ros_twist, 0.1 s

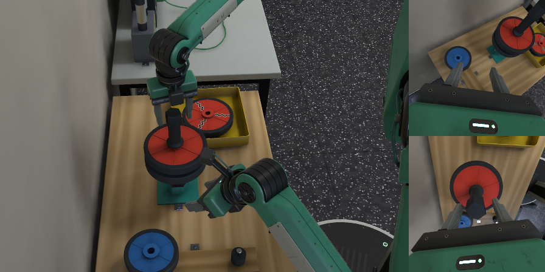R 614 138 294, -1 0 -100, -79 -61 0, 65. L 468 350 297, 63 -21 -75, -31 -95 0, 58. Camera 266 918 1125, 22 -65 -73, -94 -33 0

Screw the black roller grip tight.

right_twist: {linear: {x: -0.025, y: -0.017, z: 0.162}, angular: {x: 0.04, y: -0.12, z: 0.09}}
right_gripper: {position: 0.065}
left_twist: {linear: {x: 0.000, y: 0.000, z: 0.000}, angular: {x: 0.00, y: 0.00, z: 0.00}}
left_gripper: {position: 0.058}
